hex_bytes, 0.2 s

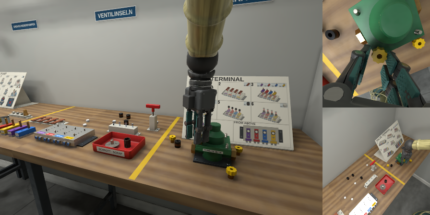R 111 216 465, -1 100 0, 43 0 -90, 31. Base. Camera 321, 0 26 96, 100 1 0

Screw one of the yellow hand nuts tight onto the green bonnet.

7B08427FD800800800BA5800800800
